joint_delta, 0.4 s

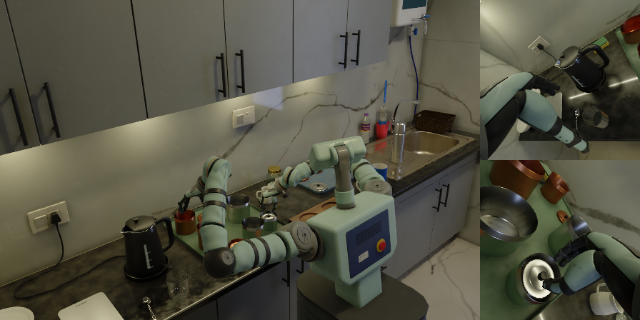R joints 104 57 -88 113 79 -61 78, 528 -50 99, 4 3 -100, 87 50 5, 32, tips 12 17 105, 18 61 106, 4 61 106. L joints 150 119 -91 121 144 -139 108, 346 430 349, 0 0 -100, -87 -50 0, 81, tips 13 10 103, 18 -89 104, 3 -90 105. Torso joints 201. Base. Camera -740 1049 1060, 74 -55 -39, -62 -79 -5

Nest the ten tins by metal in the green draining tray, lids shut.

R507504502500513497495501t500500500i500500500m500500500 B500500500
